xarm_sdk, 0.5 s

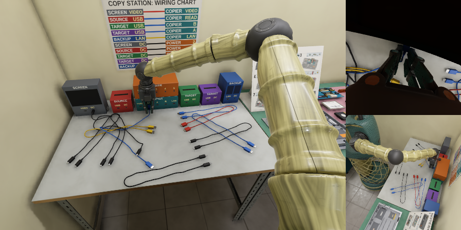R 864 -133 848, 12 -2 -99, -19 -98 -1, 15. Base. Head -18 40. Camera 131 -27 1412, 73 -24 -64, -31 -95 0
arm.set_servo_cartesian([863.8, -132.6, 848.3, -179.6, -6.9, -10.8])
arm.set_gripper_position(112)
base.move(0.0, 0.0, 0.0)
head.move(-18.3, 40.0)

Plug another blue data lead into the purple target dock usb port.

arm.set_servo_cartesian([861.5, -132.2, 853.4, -179.6, -7.1, -10.8])
arm.set_gripper_position(212)
base.move(-0.2, 0.0, 0.0)
